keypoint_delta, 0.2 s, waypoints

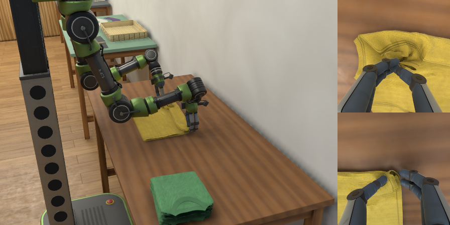R 84 847 1614, 0 100 0, 30 0 -95, 27, tips 0 -23 145, 12 21 147, -12 21 146. L -56 830 1902, 13 99 4, 31 0 -95, 0, tips 0 -1 144, 12 3 143, -12 -6 148. Base. Camera 876, -1 43 90, 100 3 0

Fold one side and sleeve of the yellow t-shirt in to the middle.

R501496499498499504501499495t500500500i500500500m500500500 L500500500t500471479i500518488m500530482 B500500500
